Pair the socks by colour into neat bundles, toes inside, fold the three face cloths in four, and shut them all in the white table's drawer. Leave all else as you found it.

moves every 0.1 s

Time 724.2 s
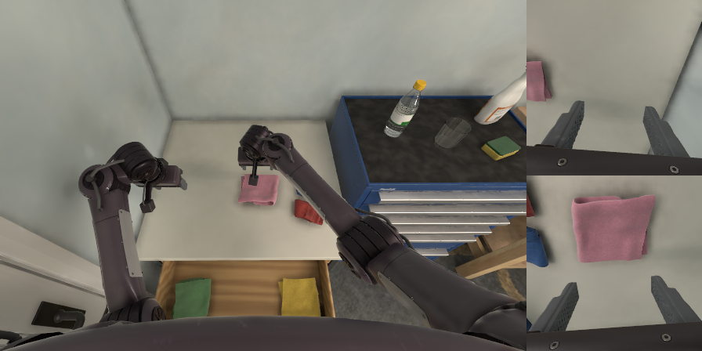C555 R496668377500594534400500500080e548607285 L433655351500594533400500500066e447624254 E500554

L500470524506499500500
L501481514
L501493503
hold
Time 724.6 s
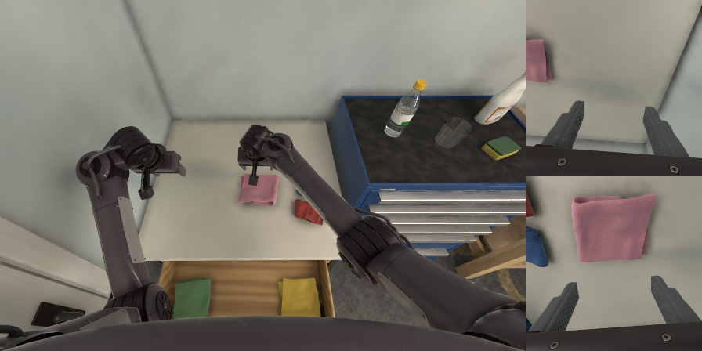C555 R496668377500594534400500500080e548607285 L433648356500593537400500499066e448622260 E500554

hold
hold
hold
R501501499 L501500499
R501506499e499504502 L501505499e495506503
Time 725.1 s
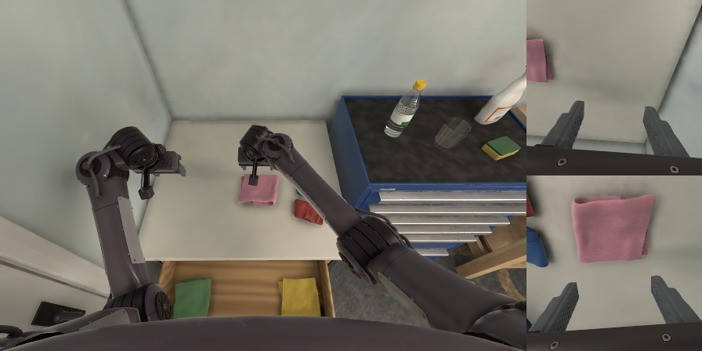C555 R496669377500594534400500500080e548607285 L433649356500593537400500499066e448622260 E500554

R501513499e499513502 L501513499e496514503
R501520499e499518502 L501520499e494520502
R501524499e499518503 L501524499e489521499
R501523499e499518502 L501524499e489520499
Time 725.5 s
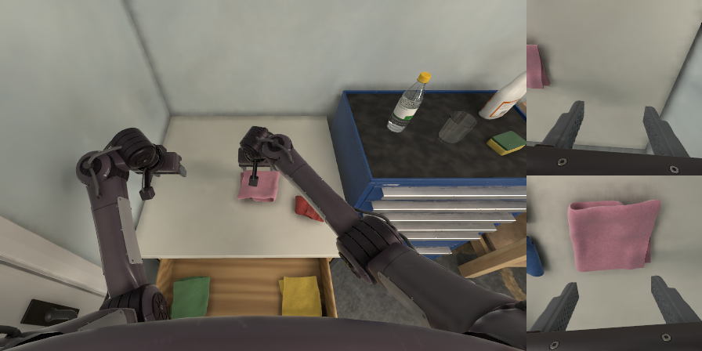C555 R496670377500594534400500500080e548607285 L433650356500593537400500499066e445622259 E500554

R501520498e499518502 L501520498e494520501
R500518498e499518502 L501517498e498519502
R501517499e499518502 L501517498e498519502
R501518499e499518502 L501518499e496519502
